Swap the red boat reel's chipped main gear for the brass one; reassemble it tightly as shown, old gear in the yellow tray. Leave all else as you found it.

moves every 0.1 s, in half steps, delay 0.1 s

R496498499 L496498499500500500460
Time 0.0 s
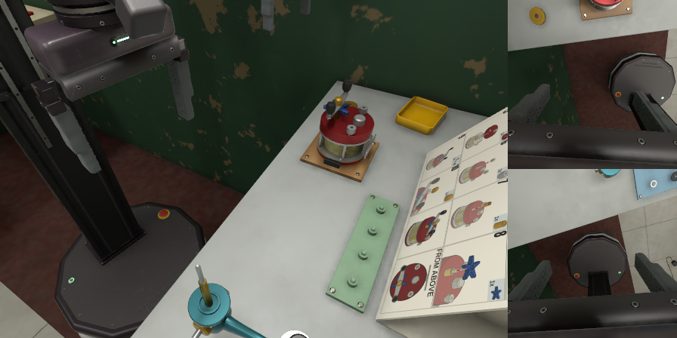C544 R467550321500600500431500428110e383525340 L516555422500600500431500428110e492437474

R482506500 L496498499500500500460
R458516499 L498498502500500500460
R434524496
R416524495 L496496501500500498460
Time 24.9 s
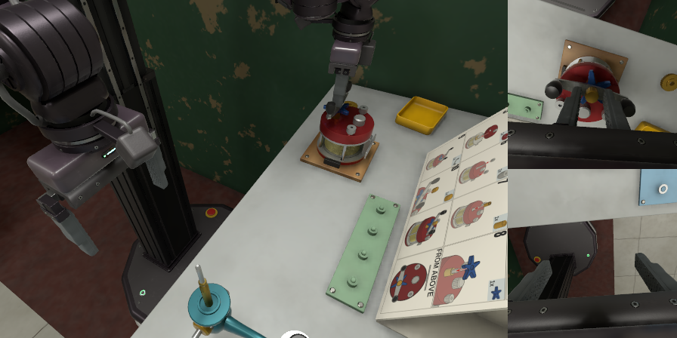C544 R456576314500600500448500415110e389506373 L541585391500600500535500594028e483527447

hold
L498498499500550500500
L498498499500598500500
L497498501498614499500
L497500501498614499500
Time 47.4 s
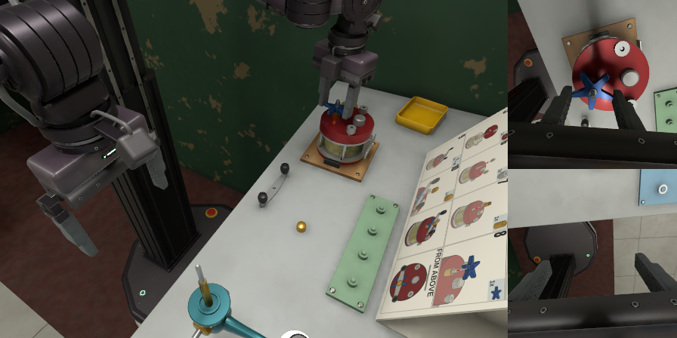C544 R456576314500600500448500415110e389506373 L539590390500600500571500430053e476527443

L506498500500388500500e506500489
L506498500500388500500e506500496
L506498502500390500500e505502498
L505498504500390500500e504502499
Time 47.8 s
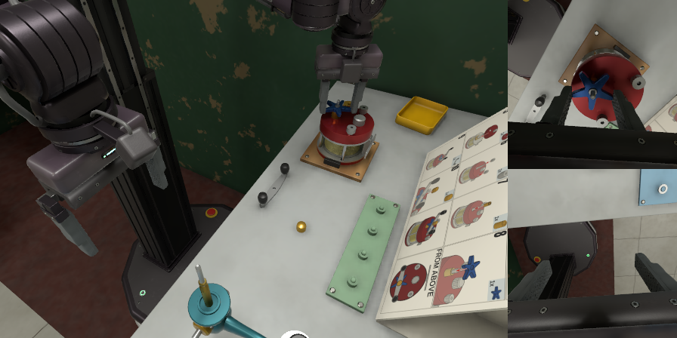C544 R456576314500600500448500415110e389506373 L541589389500600500600500508053e478528440

L504498506500388500500e504502499
L504498506500388500500e504500499
L502498507500390500500e502500501
L502496507500396500510e503500499
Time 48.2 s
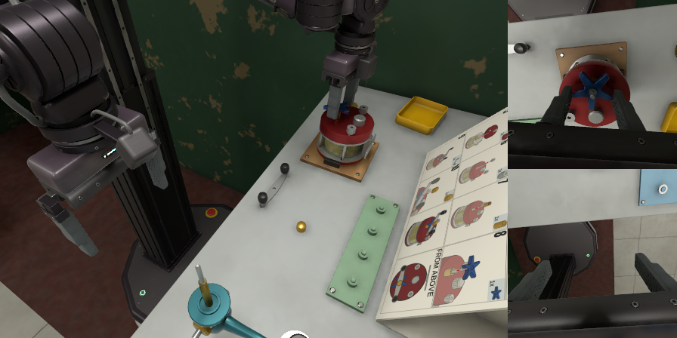C544 R456576314500600500448500415110e389506373 L542589390500600500550500587053e479528440

L500498506500436500500
L499498504500478500500
L497498501
hold
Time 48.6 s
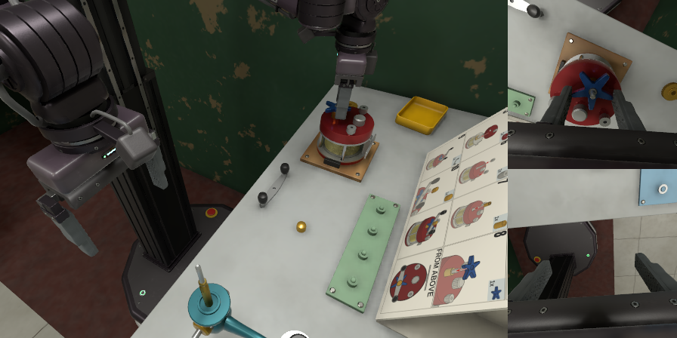C544 R456576314500600500448500415110e389506373 L542589391500600500523500597058e479528439

hold
hold
hold
L487498506500548500500
L477498511500596500500
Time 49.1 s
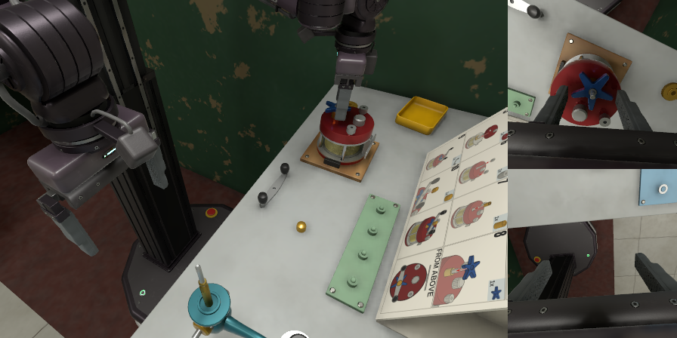C544 R456576314500600500448500415110e389506372 L542589391500600500528500596063e478528441

L483498513501610498500
L497498509498612499500
L505500504500612500500
L506500500500610500500
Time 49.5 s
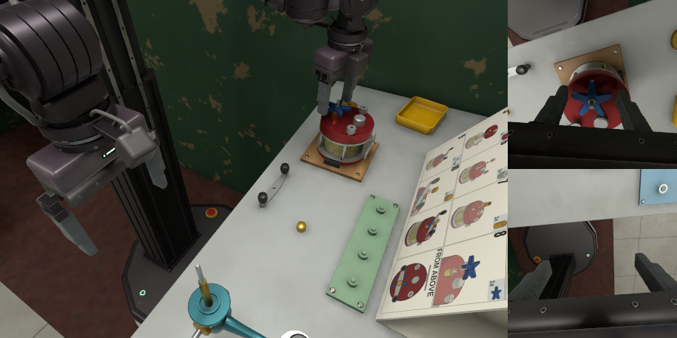C544 R456576315500600500448500415110e389506373 L540589393500600500586500551063e473526445

L506500500500610500500
L504500499500610500500
L504498499498610499500
L503498497498610499500
